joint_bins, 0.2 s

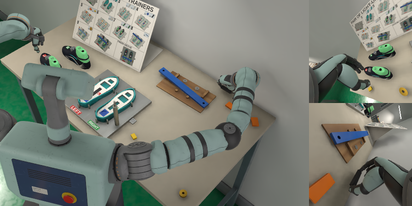R joints 67 77 -49 58 136 -70 -61, 642 -474 39, 30 -16 -94, 48 88 0, 31, tips 13 10 105, 13 71 106, 5 37 60. L joints 126 93 -92 117 110 -90 90, 521 296 212, -1 0 -100, -98 -20 1, 31, tips 13 -18 104, 18 -61 105, 3 -61 105. Torso joints 164. Base. Camera -444 -414 1195, 62 15 -77, 24 -97 1

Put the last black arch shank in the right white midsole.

126 140 127 164 137 125 127 52 127 129 128 128 126 128 128 128 126 129 128 128 128 129 127 128 97 128 128 128 128 128 128 128 128 128 127 128 128 128
